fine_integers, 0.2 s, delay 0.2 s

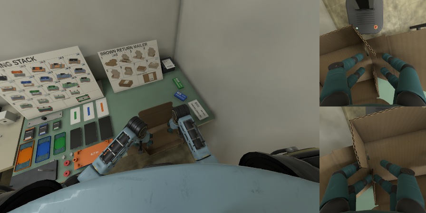R 354 -134 890, 0 0 -100, -4 100 0, 31, tips 18 -24 131, 19 24 131, -19 7 128, -19 -7 128. L 295 67 901, -5 1 -100, 7 100 1, 40, tips 19 28 131, 19 -28 131, -19 -26 131, -19 26 131. Base. Head -7 59. Camera 120 -8 1579, 51 -6 -86, -12 -99 0
35447,-13361,89042,588,-31405,-71,3136,1846,-2379,13089,1857,2377,13109,-1857,743,12804,-1857,-680,12772,29465,6693,90123,-1050,-30910,-151,3950,1858,2781,13131,1857,-2789,13082,-1857,-2604,13080,-1857,2649,13066,0,0,0,-1193,10296

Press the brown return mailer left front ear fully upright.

35451,-13346,88992,576,-31399,-64,3153,1846,-2391,13092,1857,2414,13116,-1857,-327,12281,-1857,461,12202,27654,6484,91342,-397,-33466,39,3898,1858,2783,13131,1857,-2759,13079,-1857,-2695,13137,-1857,2757,13050,-9,8,-1,-1195,10293
